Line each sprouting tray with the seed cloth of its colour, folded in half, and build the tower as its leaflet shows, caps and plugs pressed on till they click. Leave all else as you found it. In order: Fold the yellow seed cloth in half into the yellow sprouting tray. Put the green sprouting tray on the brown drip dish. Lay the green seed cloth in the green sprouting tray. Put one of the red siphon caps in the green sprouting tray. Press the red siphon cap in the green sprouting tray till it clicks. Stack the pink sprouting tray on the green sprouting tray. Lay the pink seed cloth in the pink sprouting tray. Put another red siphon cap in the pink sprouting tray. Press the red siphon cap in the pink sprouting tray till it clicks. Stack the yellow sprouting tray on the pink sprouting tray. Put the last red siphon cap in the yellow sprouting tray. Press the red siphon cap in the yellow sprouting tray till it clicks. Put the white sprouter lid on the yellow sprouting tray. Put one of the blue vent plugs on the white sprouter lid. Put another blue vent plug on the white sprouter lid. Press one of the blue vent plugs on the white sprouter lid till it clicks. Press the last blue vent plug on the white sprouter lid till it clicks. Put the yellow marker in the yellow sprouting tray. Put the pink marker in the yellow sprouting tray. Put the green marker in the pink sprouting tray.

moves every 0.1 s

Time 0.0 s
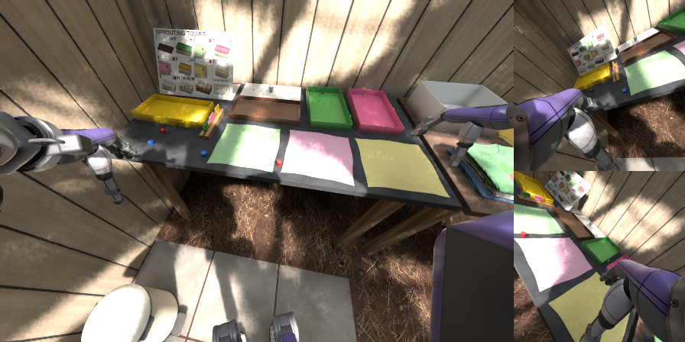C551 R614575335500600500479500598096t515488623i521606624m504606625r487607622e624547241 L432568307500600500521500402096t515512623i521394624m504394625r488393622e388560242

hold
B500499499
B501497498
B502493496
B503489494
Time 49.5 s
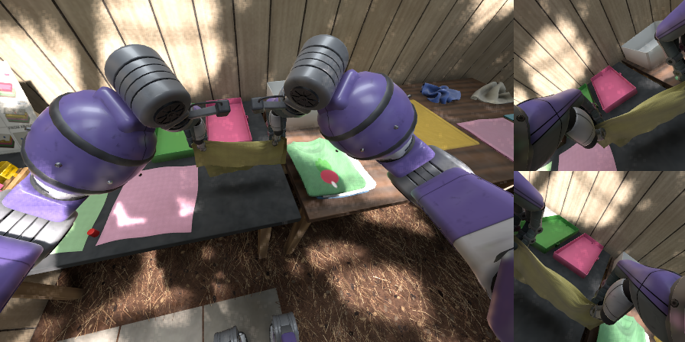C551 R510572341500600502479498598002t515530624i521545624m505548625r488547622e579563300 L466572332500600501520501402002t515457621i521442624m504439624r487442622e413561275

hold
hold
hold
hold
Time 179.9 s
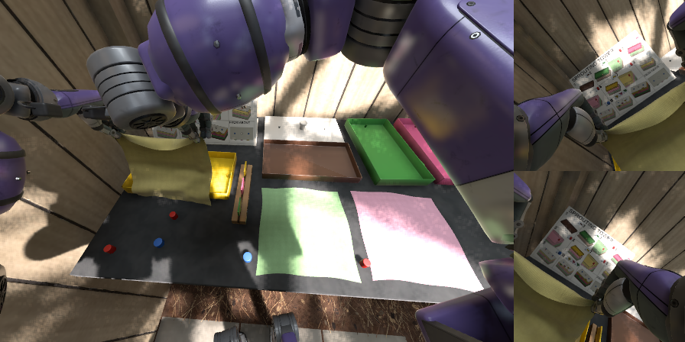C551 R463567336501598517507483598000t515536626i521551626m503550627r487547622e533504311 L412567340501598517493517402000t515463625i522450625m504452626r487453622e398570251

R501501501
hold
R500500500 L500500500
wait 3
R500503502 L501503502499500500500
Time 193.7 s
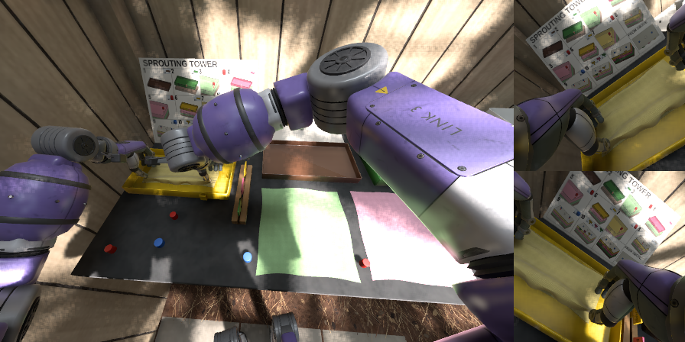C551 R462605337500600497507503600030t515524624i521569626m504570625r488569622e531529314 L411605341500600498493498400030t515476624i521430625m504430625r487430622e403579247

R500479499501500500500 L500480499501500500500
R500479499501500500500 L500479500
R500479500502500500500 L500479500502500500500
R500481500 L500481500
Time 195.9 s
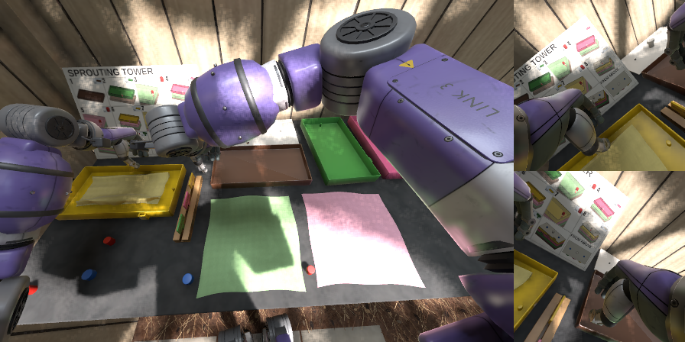C551 R462593337500600500507500600030t515524624i521569626m504570625r488569622e532521314 L411593340500600500493500400030t515476624i521430625m504430625r487430622e401575249

B503462479
B503462479
B502463480
B502465481
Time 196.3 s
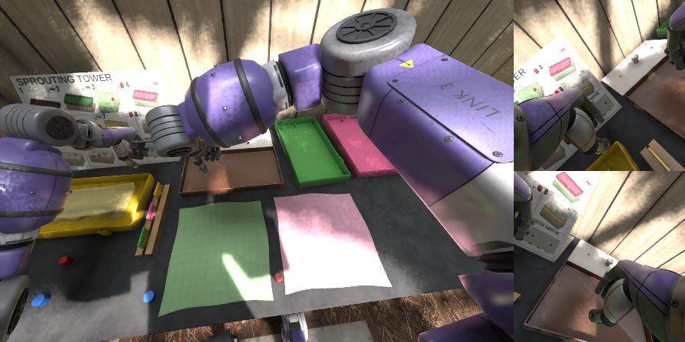C551 R462593337500600500507500600030t515524624i521569626m504570625r488569622e532521314 L411593340500600500493500400030t515476624i521430625m504430625r487430622e401575249

B502467481
B502469483
B502472485
B502476487
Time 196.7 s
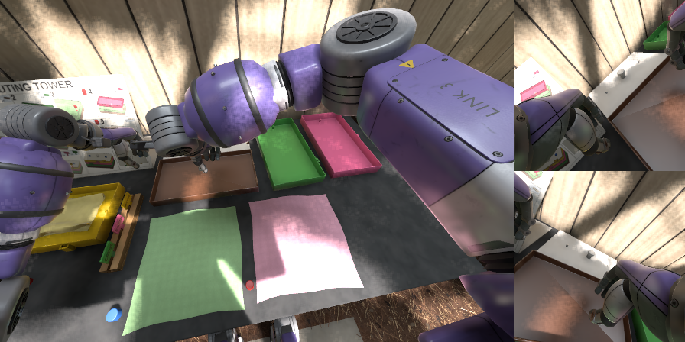C551 R462593337500600500507500600030t515524624i521569626m504570625r488569622e534521315 L411593340500600500493500400030t515476624i521430625m504430625r487430622e403575250

B502479488
R499500500 B502482490
B501486492
B501491495
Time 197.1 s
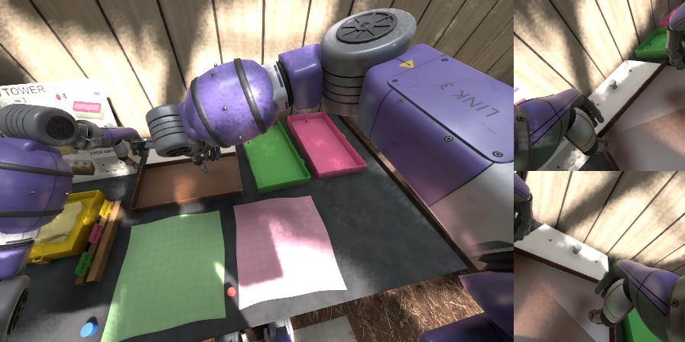C551 R462593337500600500507500600030t515524624i521569626m504570625r488569622e532521314 L411593340500600500493500400030t515476624i521430625m504430625r487430622e401575249

hold
hold
R500500501500499500500i500499500m500499500r500499500 L501501500t500499500r500501500
R509501507501493499500t500505500i500494500m500495500r500495500 L513501498500499500500t500495500i500504500m500505500r500505500
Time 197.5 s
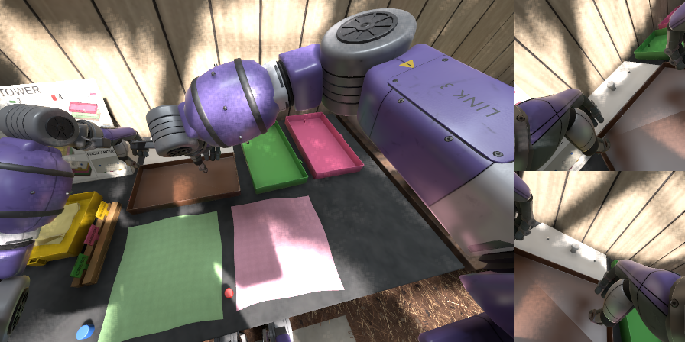C551 R462593337500600500507500600030t515524624i521569626m504570625r488569622e533521315 L411593340500600500493500400030t515476624i521430625m504430625r487430622e401575249

R518502513502486499500 L527501496500497500500
R522502515502482499500m500495500 L533501496500497500500i500504500
R522502515502481498500t501508498i500495498m500497499 L533502496500497500500t500495499m500501500
R521502515502482498500t500501500i500500499m500499500e532493500 L532503496500497500500t501485496i499507498m500503499
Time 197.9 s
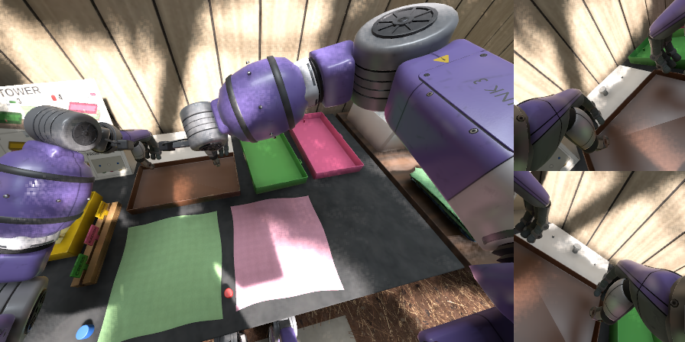C551 R469594342501600503486498599020t515529624i521564626m504564625r488565622e545520316 L422594339500600500496500400021t515471624i521434625m504435625r487435622e405579250

R521502515502482499500i500501500 L532503495500497500500t500497499i500502500m500501500
R521501515502482499500 L531501496500497500500t500504501i500500501
R522502516502482498500 L532502496499496500500
R521502516502483498500 L532502496500497500500i500499500m500499500
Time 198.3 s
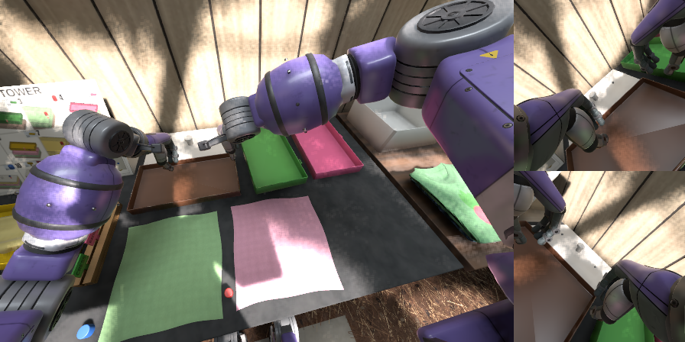C551 R480595350503600507457495590019t515530624i521564625m504564625r488564622e559519315 L438595337500600500502500400018t515469624i521436626m504436625r487435622e411582253

R521502516502482499500 L532502496500497500500
R521502515501482498500 L532502495500497500500
R522502515501483498500e520492494 L532502495500497500500
R522502516502482498500 L532502496500497500500
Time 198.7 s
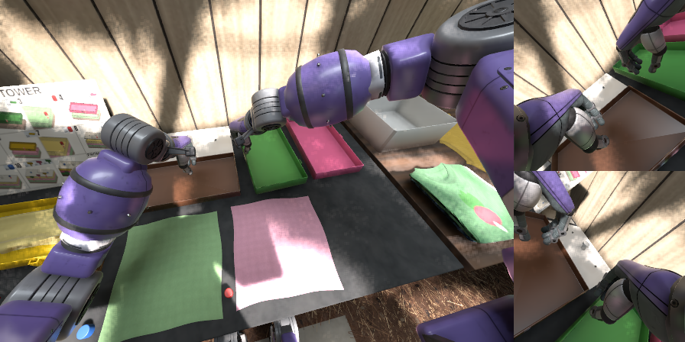C551 R489596357503599510434495575019t515530624i521564625m504564625r488564622e569517313 L452596335500600500507500400020t515471624i521436625m504436625r487435622e419586256

R521502515502482499500e515496495 L531502496500497500500
R521502516502482499500e515500495 L532502496500497499500
R522502516502482498500e513503496 L532502496500497499500
R522502516502482498500e513507496 L532501496500497500500
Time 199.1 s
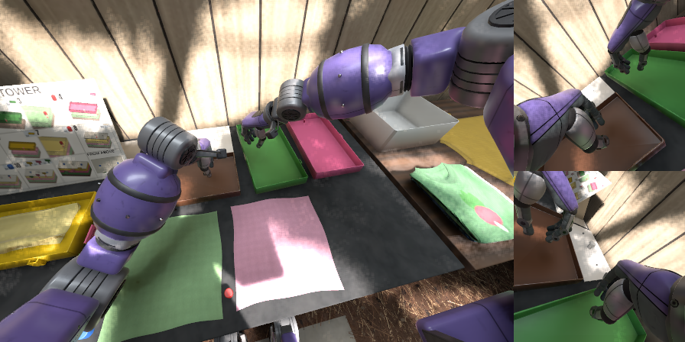C551 R498596364502599514416494555019t515530624i521564625m504564625r488564622e575516311 L466596333500600500512500401020t515471624i521436625m504436625r487435622e428588259

R521502515502482498500 L532502495500497500500e515498510
R521502516502482498500 L532502496500497500500e508492513
R521503515502482498500 L531502496499497500500e505489516
R521503515502481498500 L531502496499497500500e506488518
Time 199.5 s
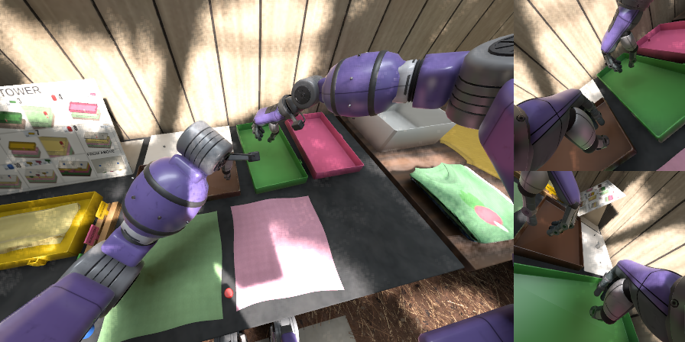C551 R508598371501599517405496531019t515530624i521564625m504564625r488564622e581525309 L480597331500600500516500401020t515471624i521436625m504436625r487435622e433586265

R522502515502481498500 L531502496500497500500e507487518
R522502515502481498500 L532502495500497499500e512489516
R521502516503482499500 L531502495500497499500e519495512
R521502516503482499500 L532502496500497500500e526499508
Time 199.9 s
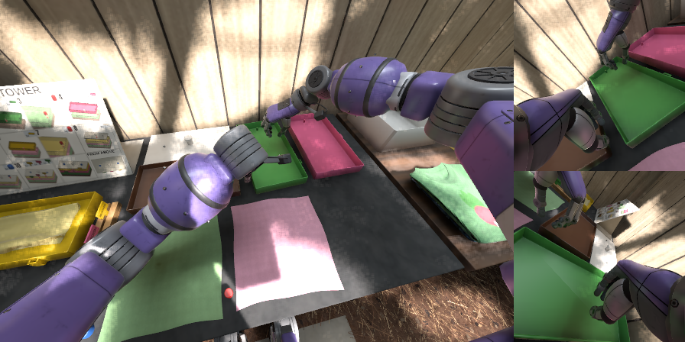C551 R516598377498598519400497507019t515530624i521564625m504564625r488564622e579534310 L491598330500600500521500402020t515471624i521436625m504436625r487435622e438582271

R521503516502482498500 L532502496500497500500e529500506
R521502516502482498500 L532501496500497500500e528499505
R520503514502483498500 L528502496500497500500e523496507
R513501509502490498500 L518501498e512495505
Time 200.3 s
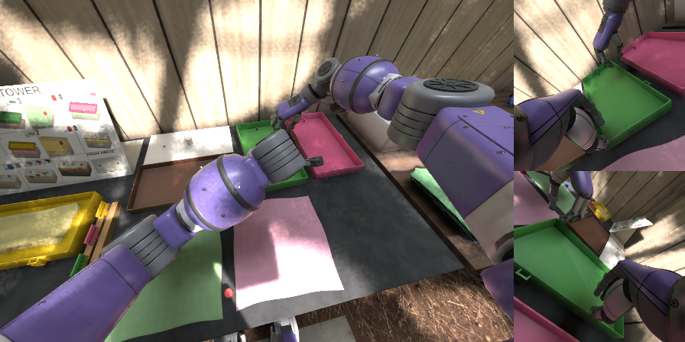C551 R526599384494598521403499477019t515530624i521564625m504564625r488564622e566538313 L507599328500600500526500403020t515471624i521436625m504436625r487435622e450581274

R504500503501496499500 L507500499
hold
hold
hold
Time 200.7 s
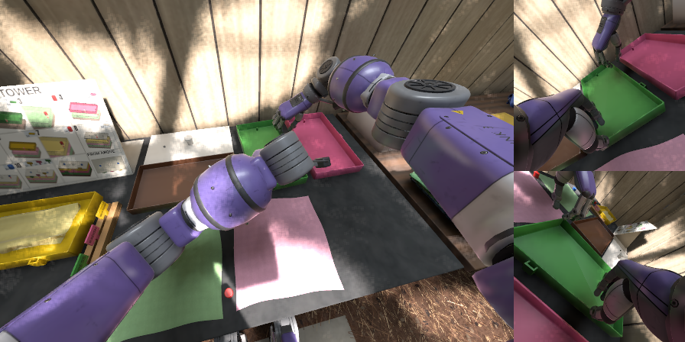C551 R527599385493597522404499474019t515530624i521564625m504564625r488564622e563538314 L508599327500600500526500403020t515471624i521436625m504436625r487435622e451580275

hold
R502500501
L500501500
hold
hold
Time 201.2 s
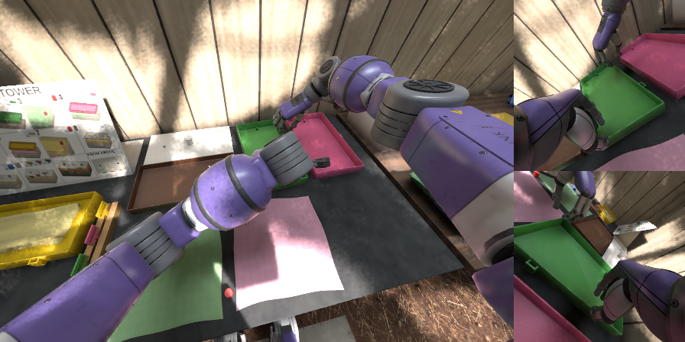C551 R527599385494597522404500474019t515530624i521564625m504564625r488564622e562539314 L508600327500600500526500403020t515471624i521436625m504436625r487435622e451580275

hold
R500501500 L501501500
R500503500 L501503500
R500505500 L500505500
R500506500 L500505501
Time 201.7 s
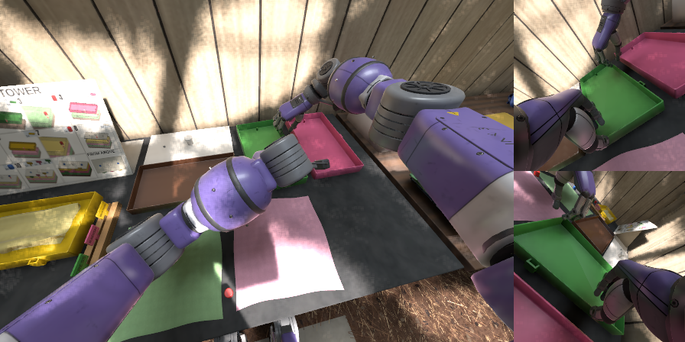C551 R527601385494597522404500474019t515530624i521564625m504564625r488564622e562539314 L509601327500600500526500403020t515471624i521436625m504436625r487435622e451581274

R500506500 L500505501
R500506500 L500505500
R500506500 L500506500
R500506500 L500505500
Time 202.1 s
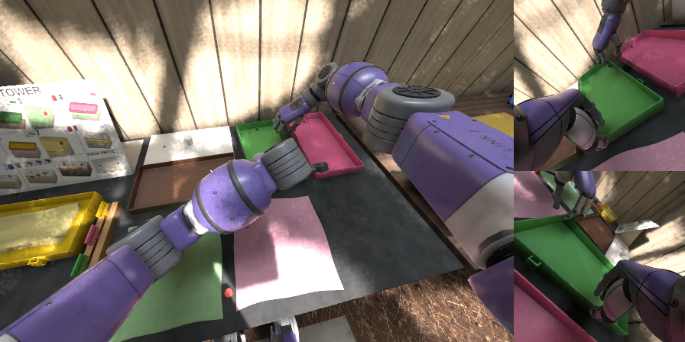C551 R527603385494597522404500474019t515530624i521564625m504564625r488564622e560541314 L509603328500600500526500403020t515471624i521436625m504436625r487435622e451582274

R500506500 L500505500
R500505500 L500506500
R500505499 L500506500
R500506499500500499500 L500506500
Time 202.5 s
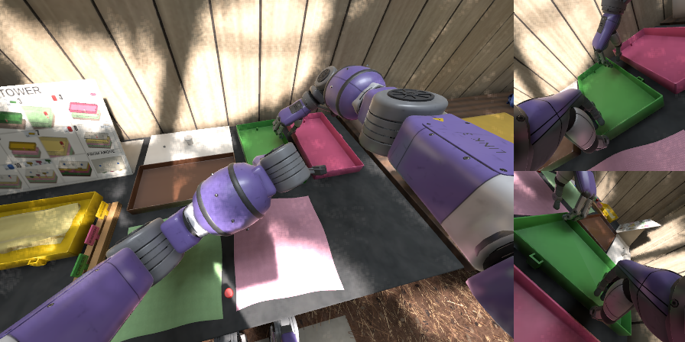C551 R527606385494597522404500474019t515530624i521564625m504564625r488564622e559542314 L509606328500600500526500403020t515471624i521436625m504436625r487435622e451582273

R500506500 L501505500
R499506500 L501505500
R500505500 L500505500
R500505500 L500506500
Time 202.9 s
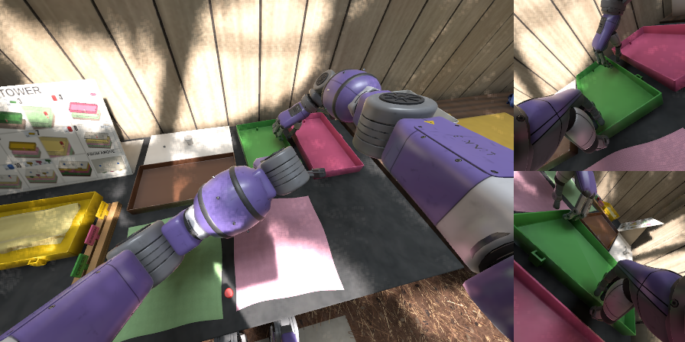C551 R527608385495597522404500474019t515530624i521564625m504564625r488564622e556543314 L509608328500600500526500403020t515471624i521436625m504436625r487435622e451583272

R500506500 L500506500
R499506500 L500506500
R499506499500501500500 L500505500
R500506499 L500505500
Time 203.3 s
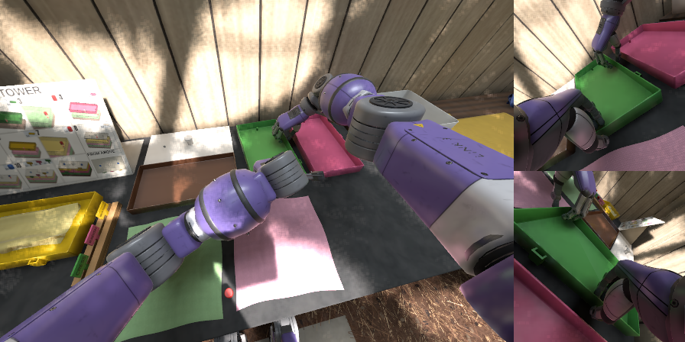C551 R527611385495597522403500474019t515530624i521564625m504564625r488564622e553545314 L509610328500600500526500403020t515471624i521436625m504436625r487435622e451584271

R501505499 L500505500
L500503500
R500501500 L500501500
hold
hold
